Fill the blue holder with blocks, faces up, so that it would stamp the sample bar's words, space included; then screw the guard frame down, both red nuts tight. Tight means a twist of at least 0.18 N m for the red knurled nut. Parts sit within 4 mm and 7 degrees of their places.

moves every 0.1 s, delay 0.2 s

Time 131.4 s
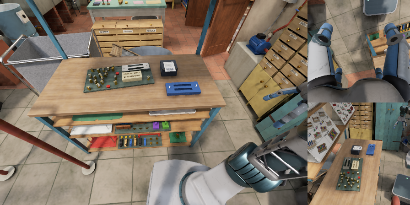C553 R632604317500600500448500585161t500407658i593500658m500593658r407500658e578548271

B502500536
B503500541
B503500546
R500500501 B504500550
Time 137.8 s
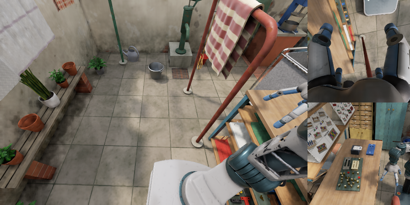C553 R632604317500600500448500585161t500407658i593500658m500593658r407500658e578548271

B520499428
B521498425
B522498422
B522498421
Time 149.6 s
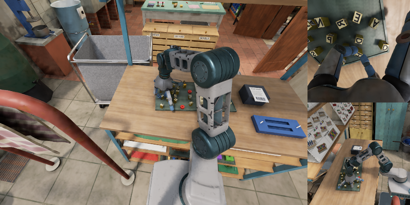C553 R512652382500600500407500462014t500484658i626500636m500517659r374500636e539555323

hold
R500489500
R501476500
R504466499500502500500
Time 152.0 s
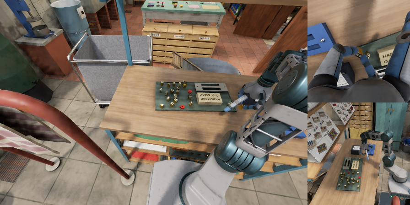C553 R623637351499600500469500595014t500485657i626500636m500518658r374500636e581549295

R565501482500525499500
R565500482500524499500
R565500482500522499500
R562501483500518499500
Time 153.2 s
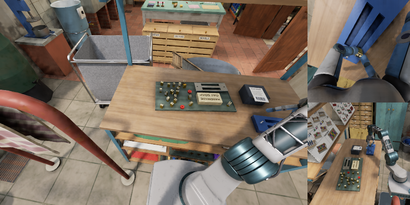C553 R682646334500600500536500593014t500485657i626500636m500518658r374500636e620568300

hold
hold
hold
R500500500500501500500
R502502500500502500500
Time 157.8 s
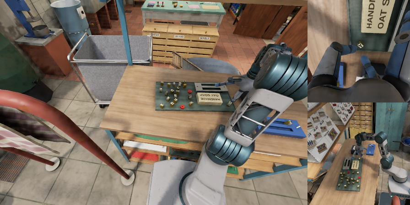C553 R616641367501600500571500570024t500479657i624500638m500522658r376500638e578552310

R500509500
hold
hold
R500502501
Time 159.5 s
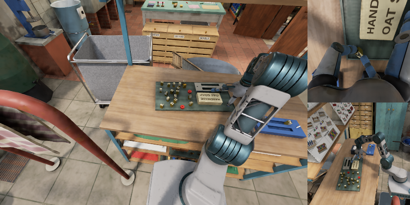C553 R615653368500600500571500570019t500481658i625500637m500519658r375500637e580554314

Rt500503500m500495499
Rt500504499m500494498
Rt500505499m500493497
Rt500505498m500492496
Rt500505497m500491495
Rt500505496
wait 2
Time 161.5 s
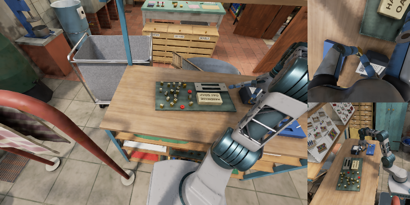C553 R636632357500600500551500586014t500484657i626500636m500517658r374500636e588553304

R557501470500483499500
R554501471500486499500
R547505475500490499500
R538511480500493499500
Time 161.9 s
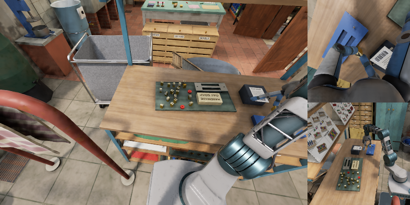C553 R661632343500600500526500596014t500484657i626500636m500517658r374500636e603558301

R524521488
R512529495500499499500
R504528499
R502521500
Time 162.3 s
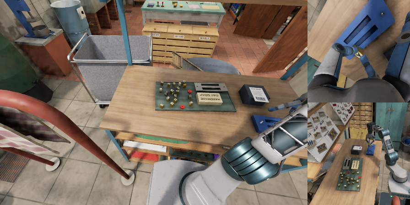C553 R677637335500600500515500599014t500484657i626500636m500517658r374500636e615564299

R501511499
hold
hold
hold
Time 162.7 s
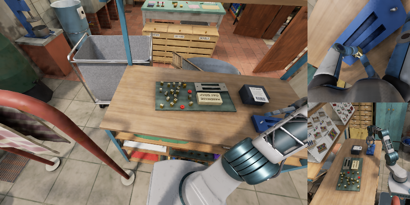C553 R679647334500600500515500599014t500484657i626500636m500517658r374500636e617566299

hold
R501500501
R502501501500499500500
R501503500
R500505500
R500505500
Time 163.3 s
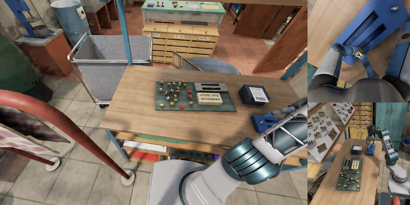C553 R679647334500600500515500599014t500484657i626500636m500517658r374500636e618566299

R501505500
R501505500
R501505499
hold
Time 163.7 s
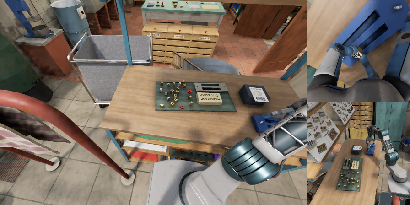C553 R679649334500600500514500599014t500484657i626500636m500517658r374500636e618567300

R500501500
hold
R500500500
Rt500500501m500499500
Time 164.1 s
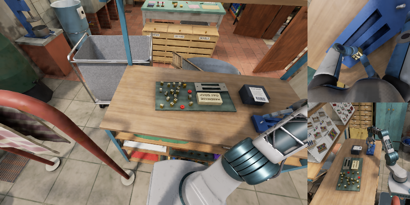C553 R680650334500600500514500599014t500484657i626500636m500517658r374500636e618567300

hold
Rt500500499m500501500
R500496500t500498499m500502500
R500490500t500496499m500504499
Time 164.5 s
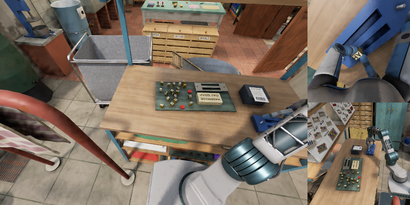C553 R680651334500600500514500599016t500483658i626500636m500517658r374500636e618567300

R500483500
R499478500i499500501r501500501
R494480502500502501500
R486487506500504501500i498500502r502500502
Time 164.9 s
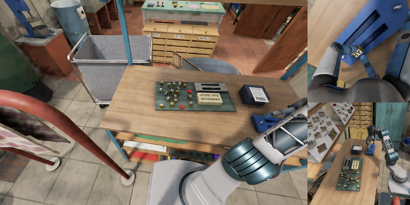C553 R680647334501600500514500599022t500480657i626500636m500521658r374500636e618566299

R471494512500508500500
R455497518500512500500
R444499522499516500500
R440500524499520500500
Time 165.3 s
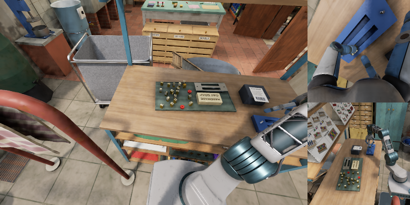C553 R673641337500600501521499598024t500479657i625500637m500522658r375500637e612562300

R438500524500523501500
R437499524500524501500
R437499524500526501500e463490503
R438500525500528501500
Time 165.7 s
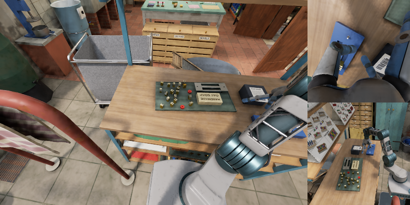C553 R648640346501600500548500588024t500479657i624500638m500522658r376500638e595554302

R438500524500529501500
R438500525500530501500
R438500525500530501500
R438500524500531501500
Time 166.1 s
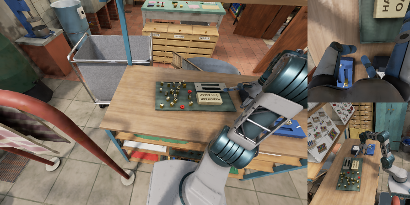C553 R621640357501600500579499561024t500479657i624500638m500522658r376500638e578551304

R438499524500531501500
R438499525500530500500
R438500525500530500500
R438500524500529501500
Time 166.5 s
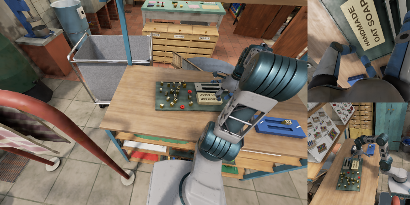C553 R595640367500600500598500520024t500479657i624500638m500522658r376500638e564550307

R438500524500527501500
R438500524500526500500
R438500525501525500500
R438500525501523500500
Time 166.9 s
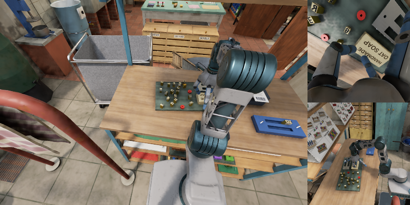C553 R568640378500600500597500477024t500479657i624500638m500522658r376500638e550550313

R442500523501520501500
R447500520500516501500
R458503516500511500500
R470509512501508500500
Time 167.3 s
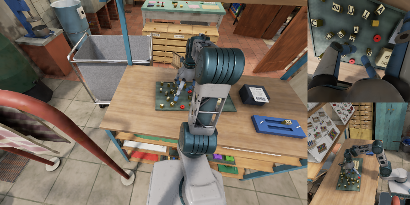C553 R542640388500600500584500445024t500479657i624500638m500522658r376500638e538552320

R483514507
R494516503
R499512500
hold
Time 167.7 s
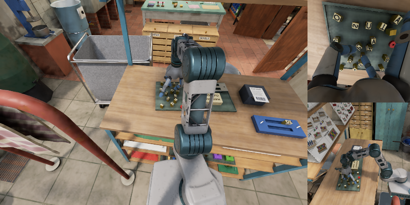C553 R528644394500600500576500435024t500479657i624500638m500522658r376500638e531555326

hold
hold
R503502501500501500500
R504505501500502500500
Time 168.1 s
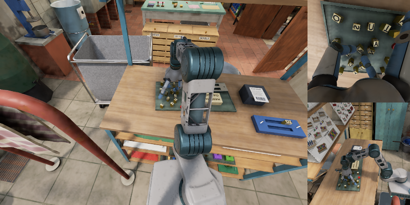C553 R527647394500600500576500435024t500479657i624500638m500522658r376500638e531556327

R503509501
R501511500
R500510500
R500508500
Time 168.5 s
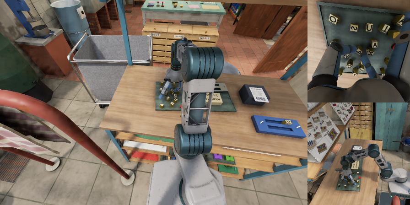C553 R528649394500600500575500434024t500479657i624500638m500522658r376500638e531556328

hold
hold
hold
Rt500505501i502500498m500494500r498500498
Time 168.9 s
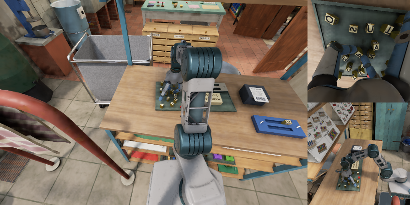C553 R529652394500600500575500434024t500479657i624500638m500522658r376500638e531557329

hold
Rt500504500
hold
Rt500503499m500496499
Rt500504499m500494498
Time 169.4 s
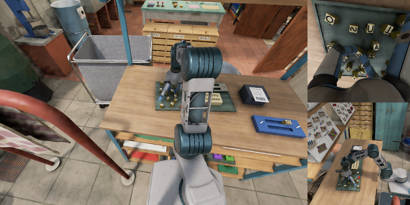C553 R529652394500600500575500434016t500483658i626500636m500518658r374500636e531557329

Rt500505498m500492497
Rm500491497
Rt500505498m500490496
Rt500505497m500490495
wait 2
R500489500
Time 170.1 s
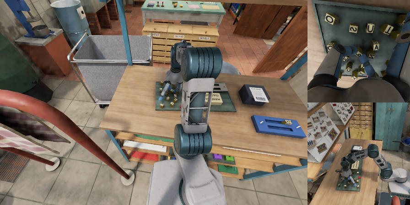C553 R529652394500600500575500434014t500484658i626500636m500516658r374500636e531557329

R501476499
R503466498500497500500
R509463496500494500500
R521473489499491500500
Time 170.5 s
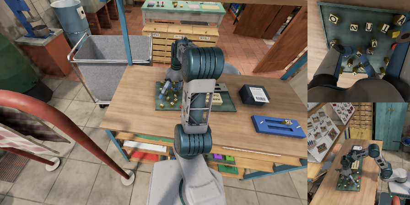C553 R529646394500600500575500434014t500483657i626500636m500516658r374500636e532556327

R535486482499487500500
R548496476500482500500
R556499471500477500500
R559500469499474500500
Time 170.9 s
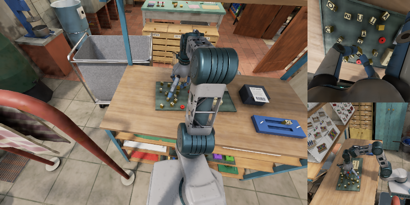C553 R540636388500600500585500448014t500483657i626500636m500516658r374500636e536552320

R560500469499471500500e530495478
R560501469499469500500e530496479
R560500469500468500500e528497480
R559500469500467500500
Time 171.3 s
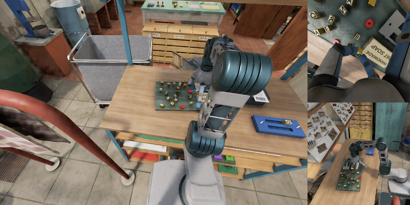C553 R565636375500600500599500486014t500483657i626500636m500516658r374500636e548549309

R559500469499466499500
R560500470499465499500
R559500470499465500500
R560501469500466500500
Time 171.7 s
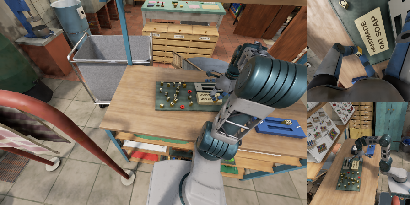C553 R591636362500600500594500535014t500483657i626500636m500516658r374500636e559548301

R560501469500467500500
R559500469500469499500
R559500470500470499500
R559500469500472499500
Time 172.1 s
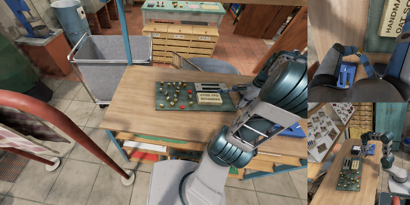C553 R616637349499600500565500576014t500483657i626500636m500516658r374500636e572548296

R559500469499475499500
R555500471499479499500
R550502475500483499500
R538510481500489499500
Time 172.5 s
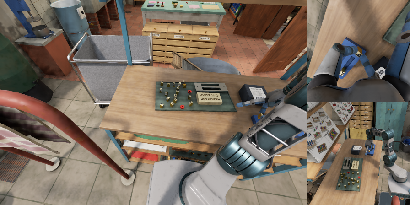C553 R642637335499600500530500595014t500483657i626500636m500516658r374500636e587550292

R525518488500494499500
R511520495
R503517498
R500510500
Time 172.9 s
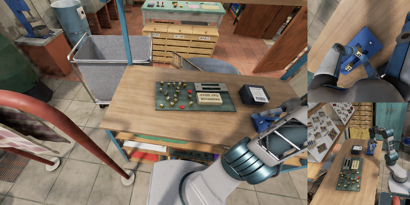C553 R656642328500600500516500599014t500483657i626500636m500516658r374500636e599553291

hold
R499500500500500500500
hold
R499500500
R498501501
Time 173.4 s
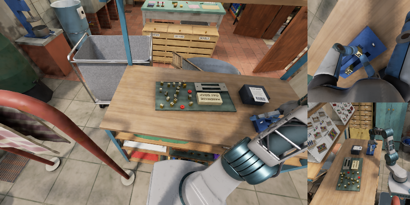C553 R656646328500600500516500599014t500483657i626500636m500516658r374500636e600553292

R498502502
R498503502
R499505501
R499505500
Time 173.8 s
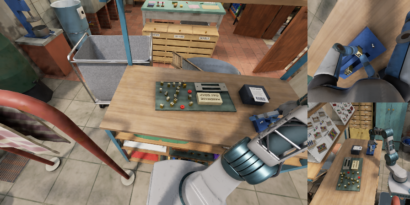C553 R656647328500600500516500599014t500483657i626500636m500516658r374500636e600553292

R499505500
R499505500
R499505500
R499503500
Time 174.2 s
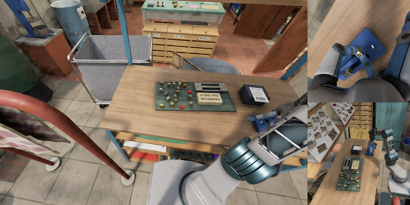C553 R655649328500600500516500599014t500483657i626500636m500516658r374500636e600554292

R500501500
hold
R500500500
Rt500501500m500500499
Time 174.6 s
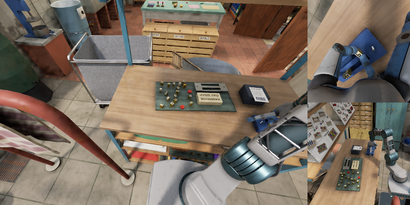C553 R655650328500600500516500599014t500483657i626500636m500516658r374500636e601554293

Rm500500499
Rt500499500m500499500
R500496500t500498500m500501500
R500490500t500495500m500503500
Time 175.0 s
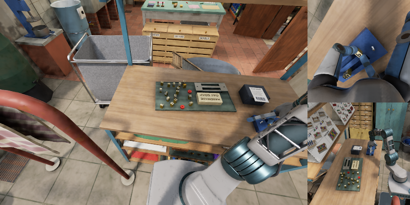C553 R655650328500600500516500599016t500483658i626500636m500517658r374500636e601554293

R500483500m500504500
R499478500t500498500i499500501m500504500r501500501
R494480503500498500500
R487488508500496500500m500501499r502500502
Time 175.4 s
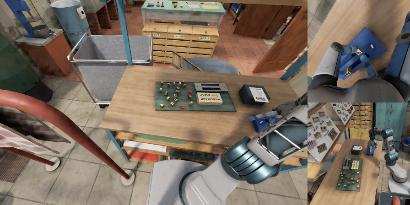C553 R655646328500600500516500599022t500479658i626500636m500520658r374500636e599553292

R473495516500493500500i499500501
R459498523500490500500i499500501
R449499528500486500500
R444500531499482501500
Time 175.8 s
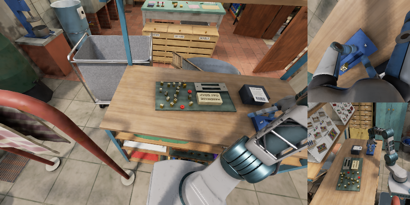C553 R649641332500600500510500599025t500478658i625500637m500522657r375500637e594551291

R443500532499479501500
R442500533500478500500
R442500532500477500500
R442500532500475501500
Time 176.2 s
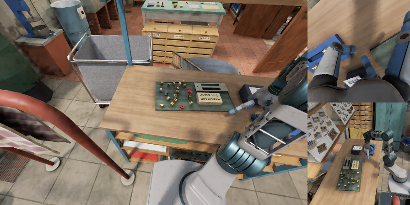C553 R626640345500600500485500599025t500478658i624500638m500522657r376500638e582549294

R442500532500474501500
R442500532500474501500
R442500533500475501500
R443500533500475501500
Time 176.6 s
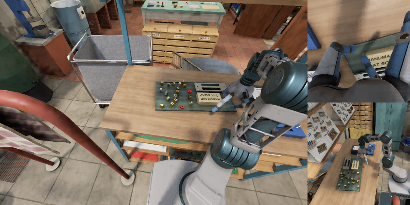C553 R601640359501600500451501587025t500478658i624500638m500522657r376500638e573549298

R443500532501476500500
R442500532501477500500
R442500532500478500500
R443500532500479501500
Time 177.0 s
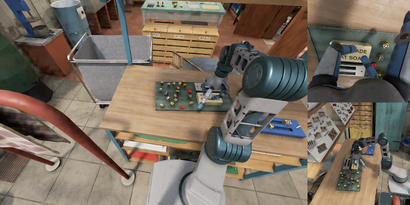C553 R576640373500600500422501563025t500478658i624500638m500522657r376500638e566550306

R446500530501482501500
R451500527501486500500
R461504522501490500500
R471509516501493500500
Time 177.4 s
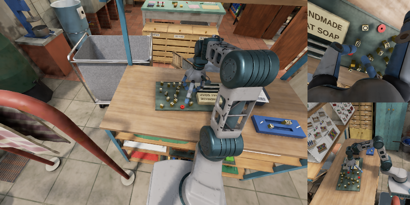C553 R552640386500600500407500536025t500478658i624500638m500522657r376500638e556552318

R484513509
R494516504500499501500
R499512501
R501505500
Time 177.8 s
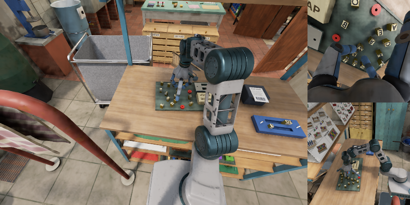C553 R539644393501600500403501526025t500478658i624500638m500522657r376500638e549556326

hold
hold
R499502499
R498504498
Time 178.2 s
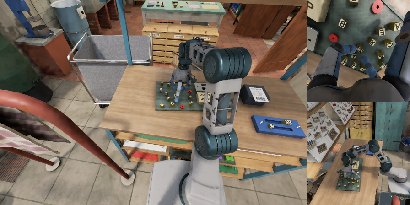C553 R539647394500600500403500525025t500478658i624500638m500522657r376500638e549556327

R498509498
R500513499
R501512500500501500500
R500508500
